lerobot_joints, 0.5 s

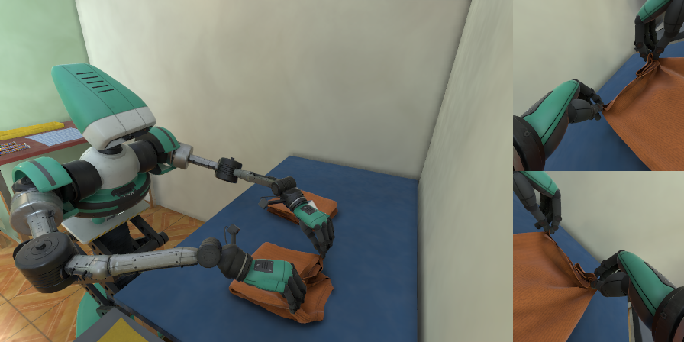R joints 101 26 -79 65 -127 32 -150, 819 -64 74, 43 18 -88, 82 33 47, 0, tips 16 42 125, 22 57 126, 4 53 126, -12 48 121, -27 50 110. L joints 89 26 -54 62 59 -39 1, 824 117 73, 42 -19 -89, -80 39 -46, 0, tips 15 -55 122, 20 -63 126, 5 -38 120, -12 -47 121, -28 -50 109. Torso joints 101. Base. Camera 957 -482 585, -45 79 -41, 87 50 1
{"right_j1.pos": 101.2, "right_j2.pos": 26.2, "right_j3.pos": -79.1, "right_j4.pos": 64.8, "right_j5.pos": -126.7, "right_j6.pos": 32.2, "right_j7.pos": -149.8, "right_grip.pos": 0, "right_thumb_x.pos": 16.5, "right_thumb_y.pos": 41.7, "right_thumb_z.pos": 124.7, "right_index_x.pos": 22.3, "right_index_y.pos": 56.7, "right_index_z.pos": 125.5, "right_middle_x.pos": 4.4, "right_middle_y.pos": 53.4, "right_middle_z.pos": 126.0, "right_ring_x.pos": -12.5, "right_ring_y.pos": 47.8, "right_ring_z.pos": 121.1, "right_little_x.pos": -27.3, "right_little_y.pos": 50.2, "right_little_z.pos": 109.6, "left_j1.pos": 89.0, "left_j2.pos": 26.4, "left_j3.pos": -54.3, "left_j4.pos": 62.1, "left_j5.pos": 59.1, "left_j6.pos": -38.8, "left_j7.pos": 1.3, "left_grip.pos": 0, "left_thumb_x.pos": 15.3, "left_thumb_y.pos": -55.4, "left_thumb_z.pos": 121.6, "left_index_x.pos": 20.4, "left_index_y.pos": -62.8, "left_index_z.pos": 126.1, "left_middle_x.pos": 5.0, "left_middle_y.pos": -38.1, "left_middle_z.pos": 119.8, "left_ring_x.pos": -12.3, "left_ring_y.pos": -47.2, "left_ring_z.pos": 121.3, "left_little_x.pos": -28.1, "left_little_y.pos": -50.0, "left_little_z.pos": 109.4, "t1.pos": 101.2, "forward.pos": 0.0, "left.pos": 0.0, "turn_left.pos": 0.0}

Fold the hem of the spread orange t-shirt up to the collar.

{"right_j1.pos": 97.4, "right_j2.pos": 25.3, "right_j3.pos": -78.8, "right_j4.pos": 63.8, "right_j5.pos": -136.0, "right_j6.pos": 28.7, "right_j7.pos": -143.0, "right_grip.pos": 0, "right_thumb_x.pos": 22.5, "right_thumb_y.pos": 87.6, "right_thumb_z.pos": 94.4, "right_index_x.pos": 19.3, "right_index_y.pos": 31.6, "right_index_z.pos": 112.8, "right_middle_x.pos": 4.9, "right_middle_y.pos": 38.9, "right_middle_z.pos": 118.0, "right_ring_x.pos": -12.5, "right_ring_y.pos": 48.3, "right_ring_z.pos": 121.6, "right_little_x.pos": -27.3, "right_little_y.pos": 49.9, "right_little_z.pos": 109.6, "left_j1.pos": 85.3, "left_j2.pos": 25.9, "left_j3.pos": -54.3, "left_j4.pos": 61.4, "left_j5.pos": 55.2, "left_j6.pos": -32.8, "left_j7.pos": 3.3, "left_grip.pos": 0, "left_thumb_x.pos": 21.9, "left_thumb_y.pos": -91.2, "left_thumb_z.pos": 96.3, "left_index_x.pos": 19.6, "left_index_y.pos": -33.7, "left_index_z.pos": 113.1, "left_middle_x.pos": 5.7, "left_middle_y.pos": -36.0, "left_middle_z.pos": 117.8, "left_ring_x.pos": -12.3, "left_ring_y.pos": -47.6, "left_ring_z.pos": 121.3, "left_little_x.pos": -28.0, "left_little_y.pos": -49.9, "left_little_z.pos": 109.4, "t1.pos": 101.3, "forward.pos": 0.1, "left.pos": 0.0, "turn_left.pos": 0.0}
